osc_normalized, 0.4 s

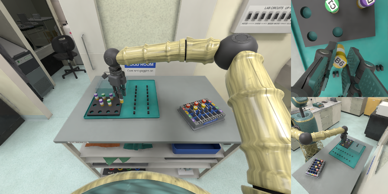R 618 265 112, 1 0 -100, 97 -25 0, 19. Head 11 42. Camera 133 16 555, 73 14 -66, 19 -98 0

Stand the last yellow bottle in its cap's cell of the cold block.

[0.073, -0.560, 0.105, 0.000, 0.000, 0.000, 0.72, 0.000, 0.000]
